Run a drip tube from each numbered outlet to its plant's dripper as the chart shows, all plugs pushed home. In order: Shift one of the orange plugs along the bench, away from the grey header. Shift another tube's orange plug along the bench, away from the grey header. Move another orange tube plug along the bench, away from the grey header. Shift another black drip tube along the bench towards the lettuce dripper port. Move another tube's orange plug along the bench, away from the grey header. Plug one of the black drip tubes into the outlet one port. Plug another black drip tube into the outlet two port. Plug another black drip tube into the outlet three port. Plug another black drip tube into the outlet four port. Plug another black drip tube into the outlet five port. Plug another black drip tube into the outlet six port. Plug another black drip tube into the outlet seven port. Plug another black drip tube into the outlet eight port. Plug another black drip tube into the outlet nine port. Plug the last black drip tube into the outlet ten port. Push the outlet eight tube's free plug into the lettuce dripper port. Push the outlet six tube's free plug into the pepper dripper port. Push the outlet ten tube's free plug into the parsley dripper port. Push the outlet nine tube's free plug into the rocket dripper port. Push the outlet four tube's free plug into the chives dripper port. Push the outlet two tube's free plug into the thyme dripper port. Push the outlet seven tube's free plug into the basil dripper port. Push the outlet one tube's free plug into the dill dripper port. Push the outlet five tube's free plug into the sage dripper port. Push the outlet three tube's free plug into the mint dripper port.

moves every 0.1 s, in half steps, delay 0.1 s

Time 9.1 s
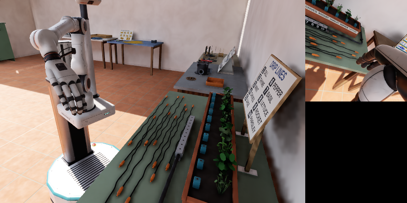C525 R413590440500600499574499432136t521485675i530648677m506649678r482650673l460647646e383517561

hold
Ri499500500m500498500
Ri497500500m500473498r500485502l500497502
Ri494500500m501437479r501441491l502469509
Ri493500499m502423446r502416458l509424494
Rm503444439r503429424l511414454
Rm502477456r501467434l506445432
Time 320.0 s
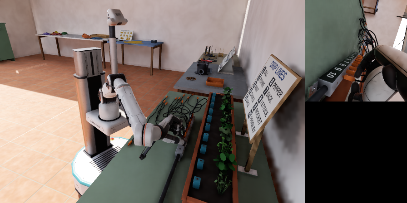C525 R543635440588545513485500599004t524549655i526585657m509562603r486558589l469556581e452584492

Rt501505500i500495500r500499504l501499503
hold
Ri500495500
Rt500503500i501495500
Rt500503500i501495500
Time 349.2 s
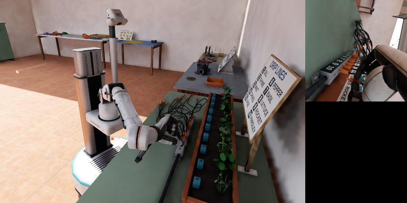C525 R539629431589544515485497599000t526552655i526578658m509564589r485561579l469559572e452595485

hold
hold
hold
hold
hold
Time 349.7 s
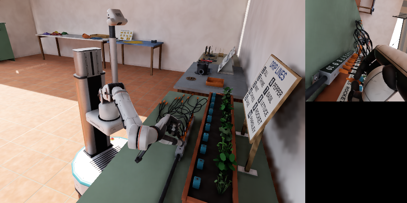C525 R539629431589544515485496599000t526552655i526578658m509564589r485561579l469559572e452595485

hold
hold
hold
hold
hold
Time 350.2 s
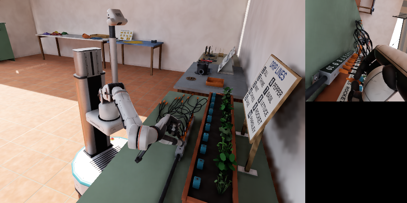C525 R539629431589544515485496599000t526552655i526578658m509564589r485561579l469559572e452595485

R500508502498500498500
R499518504499500494500
R497524504500500492500
R498522502498502491500
R498522502497502493500
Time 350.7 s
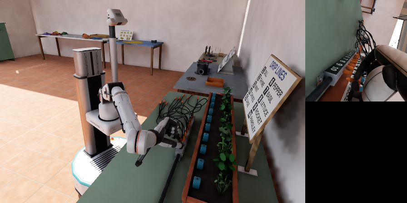C525 R539633431591540515485498599000t526552655i526578658m509564589r485561579l469559572e451594485

R499518504499500494500t501507496
R499510504t501506497
hold
hold
hold
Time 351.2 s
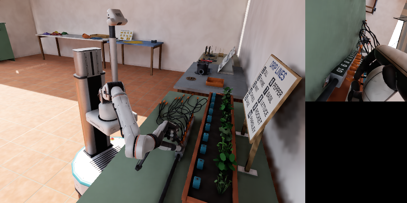C525 R539637432592537514485499599000t526552655i526578658m509564589r485561579l469559572e450594485

R498500502
R498504502
R498506502
R498506502
R498506502
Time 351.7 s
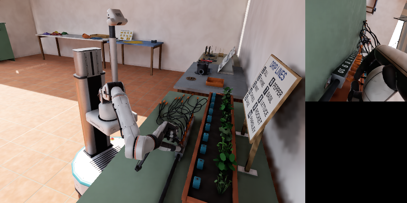C525 R539638432592537514485499599000t526552655i526578658m509564589r485561579l469559572e450594485

R500504502
R500502502
hold
Rt501507496
Rt502508496i501494497
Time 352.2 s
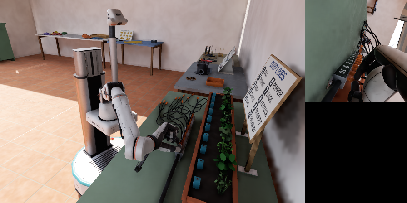C525 R539639432592537514485499599000t525552655i526578658m509564589r485561579l469559572e450594485

Rt502510495i501492496
R502504502498514500500t503514493i502489494r500501500
R501508504498526500500t503516491i502487492
R500510502500510500500
R498512498500484502500
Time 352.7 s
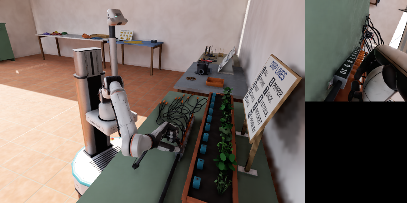C525 R539640431593537504496500600000t525553655i526578657m509564589r486561579l469559572e449587489

R499514496500472502500
R499514496500474500500
R500514498500488500500
R502512500500508500500
R501510504500522500500
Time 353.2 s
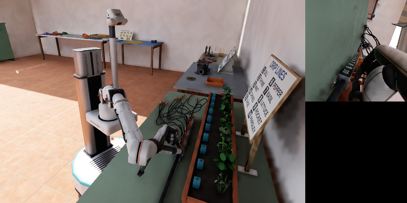C525 R539641431591537517482499598000t524553654i526579657m509564589r486562579l469559572e452599483

R499512504500528500500
R499512506500528500500
R497512504500506500500
R498506500498484500500
R498502498500480502500
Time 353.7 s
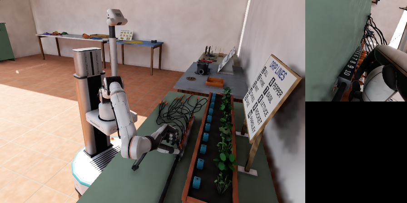C525 R539642431593536506494499600000t524553654i526579657m509564589r486562579l469559572e448587488

R500498500500486502500
R500498502
R500498502
hold
Rt505513493i502488494
Rt503509496i501492497
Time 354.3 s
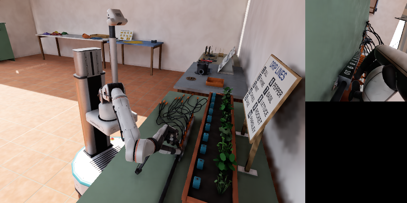C525 R539642431592537513486499599000t525553654i526579657m509564589r486562579l469559572e451595485

Rt501503499i500497499
Rt500499500i500501500
Ri500501500
Rt500498500i500502500
Rt500497500i500502500
Rt500495500i499506499m500499503r500499502l500499502
Ri499506499m500499508r500500505l500500504
Rt500498500i500503499m500499508r500499506l501497507
Rm500500509r500495506l501499504
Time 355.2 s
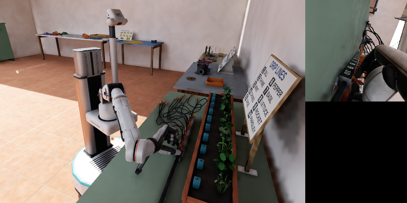C525 R539642431592537514486499599005t525548654i525586657m509563592r486561582l468559574e451595485

R496496501t500500501i500499500m500500504r500496506l501497507
R480492500m500500503r500500505
R462484496m500500503r500501505l501498504
R454470495r500500503l501500502
R463460502500496500500m500500503
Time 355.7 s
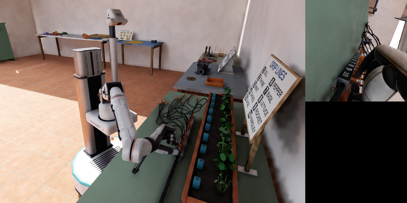C525 R535641431592537513486500599005t524548655i525586657m509562601r486558591l469555583e449593485

R484456527497488504500m500500503r500499502
R511460557494482507500r500500501
R532472580492476511500m500500502
R540486592490472510500
R543492597490470510500
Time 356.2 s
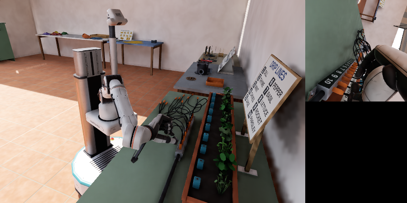C525 R532632441588542521475503597005t524548655i525586657m509562605r486557594l470556584e449584491

R541492598487468512500
R534492601487466512500
R528490602488468510500
R523490605488466510500
R518492608487464512500
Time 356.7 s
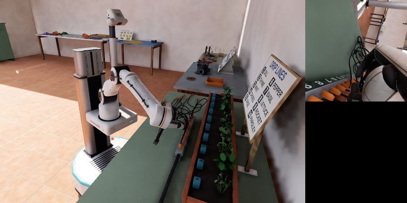C525 R541631467576553538450511586005t525547655i525586657m509562605r486557594l470556584e458574503

R513492605487466512500
R507490606488464510500
R498490606486462509500t499501499
R491490604486462509500
R484488605486460509500
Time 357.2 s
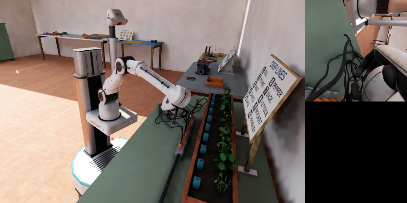C525 R543629496557565551425516564005t525547655i525586657m509562605r486557594l470556584e462565519

R478488604486458509500
R473490601484458509500
R465490599484456509500
R457486597484454509500
R450486592482452508500t500500501
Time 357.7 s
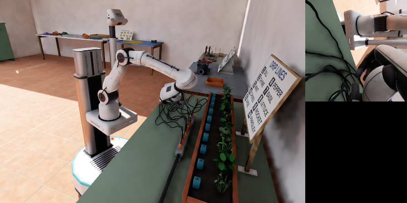C525 R535627523532576556406518529005t524548654i525586657m509562605r486557594l470556584e460556536

R446486585482452508500
R443486578482452508500
R439484567482452508500
R436484562482452508500
R436484552482452507500
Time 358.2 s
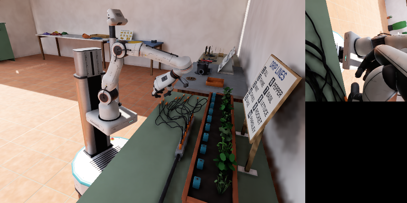C525 R517624545502588548403513480005t524548655i525586657m509562605r486557594l470556584e447547554

R436486544482452507500
R440486534482456507500
R445486527485460505500
R455488521487468503500
R466492515491478504500
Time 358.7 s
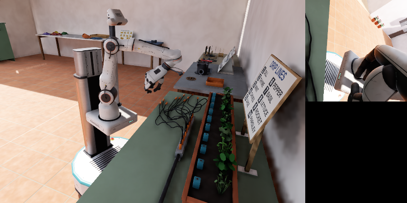C525 R502621554484594531417504444005t524548655i525586657m509562605r486557594l470556584e434544560

R482498507495488503500
hold
R498500500
hold
hold
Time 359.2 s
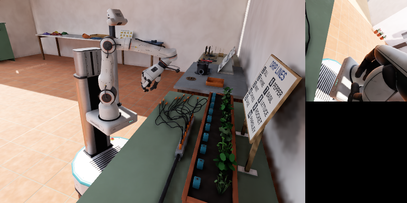C525 R497620555480595524423500436005t524548655i525586657m509562605r486557594l470556584e430544561

B501498500
B506493500
B513485500
B520477500
B527469501
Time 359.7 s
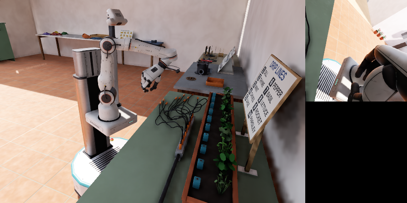C525 R497620552480595524423500436005t524548655i525586657m509562605r486557594l470556584e430544557

B532463501
B537457500
B540454500
B542452501
B543449501
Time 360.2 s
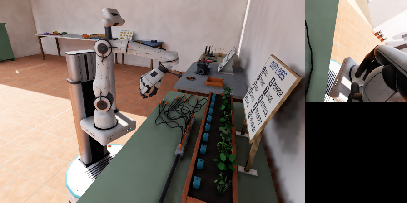C525 R496620524480595524423500436005t524548655i525586657m509562605r486557594l470556584e429544529

B543450500
B542451500
B539455501
B535459501
B530465500
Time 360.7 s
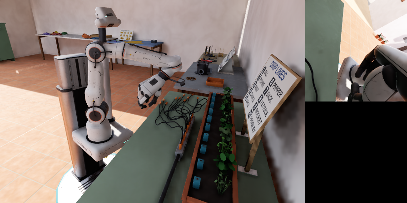C525 R494620489480595525424500436005t524548655i525586657m509562605r486557594l470556584e428544494

B525471500
B518479500
B511487500
hold
hold
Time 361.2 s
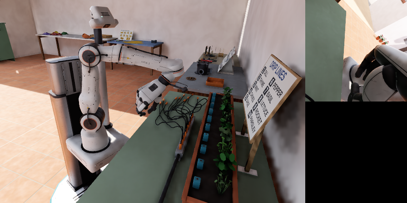C525 R494620470480595525424501436005t524548655i525586657m509562605r486557594l470556584e427544475

R499498504500498500500t500499500 B500500500
R505498515496490499500t500493500i499506500
R512496531494480499500t500487501i499511500
R518494551490470500500t499484502i498515502
R524492562488462498500t496484511i497516512
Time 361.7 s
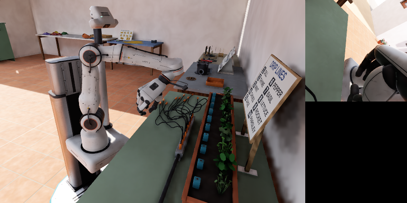C525 R495619474478595521429499430014t524542655i524592657m509562605r486557594l470556584e428544476

R526492571487458495500t497486518i498513520
R526492571487456495500t502489517i499508516
R526492571489456494500t502493510
R528492571489456492500t500497503i500503502
R526492571491456492500t501499501
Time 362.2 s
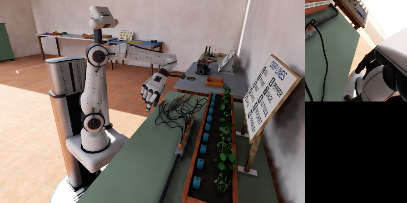C525 R502618491477597499461490408045t523520675i522611677m509562605r486557594l470556584e433545481

R527496569492456490500
R526498571492454488500t499499500
R525500568492456488500
R527504569494456489500
R527506567497454487500
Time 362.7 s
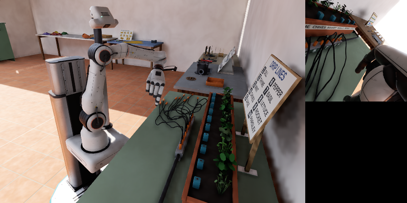C525 R510617510489598481501481402047t522519676i522613678m509562605r486557594l470556584e434546488

R527508567497454487500
R525510566497454485500
R525514565499454485500
R525516565501454486500
R527518565501454486500
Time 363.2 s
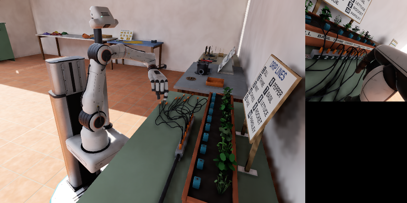C525 R519620528509596474540473412048t522519676i522613678m509562605r486557594l470556584e433546492

R527518565501454484500
R527522565503454484500
R527522565505452487500
R526522563505452487500
R524522560507454485500
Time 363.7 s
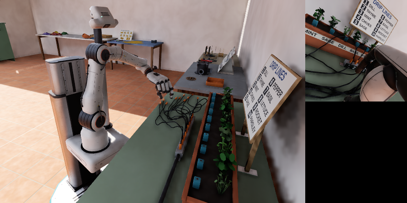C525 R527626547531593482569465437048t521519676i522613678m509562605r486557594l470556584e430546493

R527526559507456487500
R524530554508462489500
R513536533508476493500
R507538516
R504526503
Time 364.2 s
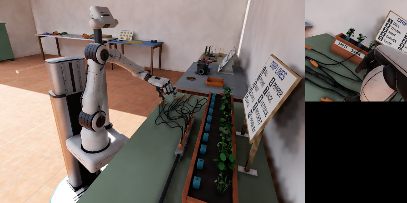C525 R534634563543590498583459462048t521519676i522613678m509562605r486557594l470556584e429546492

hold
hold
hold
hold
hold
R501498496
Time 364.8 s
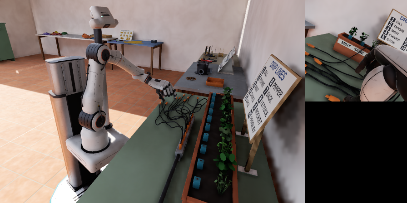C525 R534637564543590499583460462048t521519676i522613678m509562605r486557594l470556584e430546494

hold
R501498496
hold
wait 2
R509508508500494500500
R517516518500490500500
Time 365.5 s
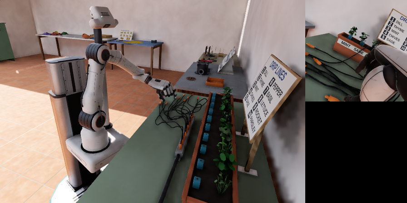C525 R535637564543590499583460462048t521519676i522613678m509562605r486557594l470556584e430546493

R515522515500492500500
R506520509500496498500
R505518507500498498500
R504516509
R506512511
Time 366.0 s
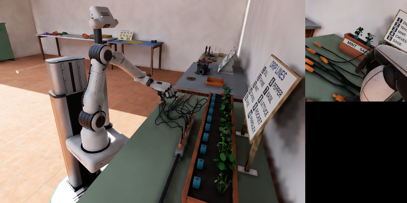C525 R538642568544590501585459467048t521519676i522613678m509562605r486557594l470556584e433547497

R508508512
R512506509
R517504506
R521504498
R524504493
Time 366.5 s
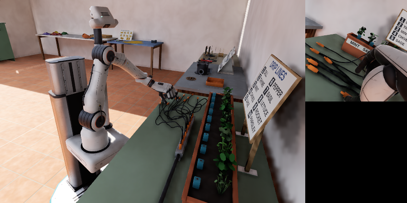C525 R541645571544590501585459467047t521519676i522613678m509562605r486557594l470556584e436549501

R527504489t501499501
R525502489
R509496494
R498488498
R494474501
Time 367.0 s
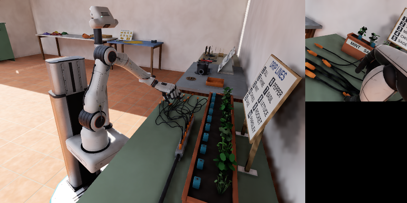C525 R546644570543590502586460467048t522519677i522613678m509562605r486557594l470556584e437549501

R494466499
R496476499
hold
hold
hold
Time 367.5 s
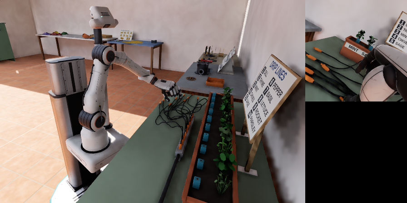C525 R545639570544590502585459467048t522518677i522613678m509562605r486557594l470556584e436548499

hold
hold
hold
hold
hold
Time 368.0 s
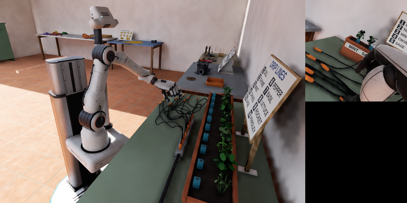C525 R545639570544590501585459467048t522518677i522613678m509562605r486557594l470556584e436548499

R492498500505496503500t500502498i500496494
R483498505513490507500t500507491i500491484
R476496507520486512500t501512482i502488480
R471498510523484515500t500508484i502490486
R467500512527482518500t500502491i502490494
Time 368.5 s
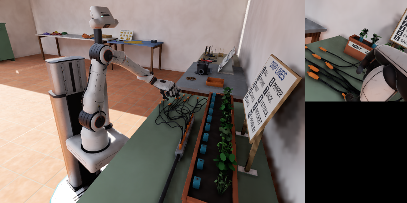C525 R542639572539591512589466470034t522527668i522603663m509562605r486557594l470556584e433547494

R463502513529482518500t501505494i501491499
R463506513528482520500t502511496i502488500
R462512515528482520500t502511496i501495500
R466518515528484520500t501508498i501495499
R470522514523488519500t500505499
